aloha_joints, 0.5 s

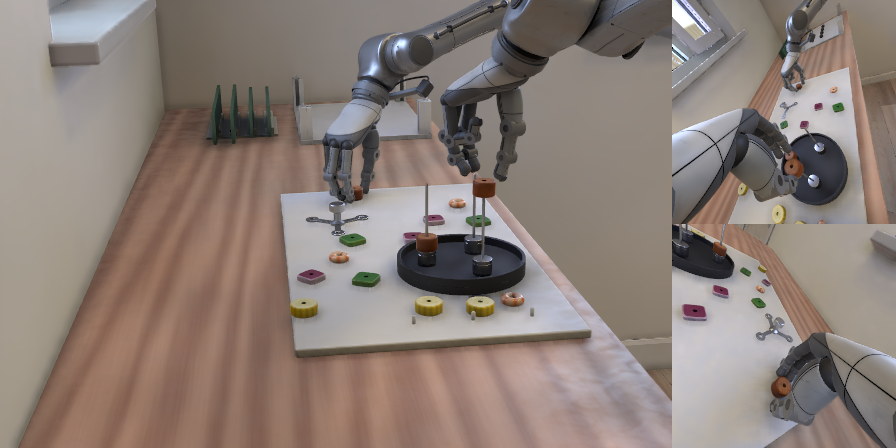R joints 75 79 -83 95 110 -40 -22, 687 -391 27, 0 0 -100, 71 71 0, 34, tips 14 26 134, 26 76 135, 7 76 135, -11 43 71. L joints 109 56 -95 125 81 -41 48, 562 -1 167, -3 0 -100, -61 79 2, 34, tips 14 -26 134, 26 -76 136, 7 -75 135, -11 -43 68. Torso joints 625. Base. Camera 824 1085 473, -7 -94 -32, -100 8 -3
[1.897, 0.986, -1.657, 2.182, 1.408, -0.721, 0.839, 0.32, 0.014, -0.026, 0.134, 0.026, -0.076, 0.136, 0.007, -0.075, 0.135, -0.011, -0.043, 0.068, 1.311, 1.373, -1.441, 1.652, 1.922, -0.703, -0.377, 0.33, 0.014, 0.026, 0.134, 0.026, 0.076, 0.135, 0.007, 0.076, 0.135, -0.011, 0.043, 0.071, 0.625, 0.000, 0.000, 0.000]

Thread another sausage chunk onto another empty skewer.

[1.898, 0.986, -1.656, 2.183, 1.409, -0.722, 0.840, 0.08, 0.017, -0.039, 0.135, 0.026, -0.062, 0.135, 0.007, -0.064, 0.135, -0.011, -0.043, 0.071, 1.312, 1.373, -1.442, 1.652, 1.921, -0.703, -0.376, 0.33, 0.014, 0.025, 0.134, 0.025, 0.076, 0.136, 0.007, 0.076, 0.135, -0.011, 0.044, 0.071, 0.625, 0.000, 0.000, 0.000]
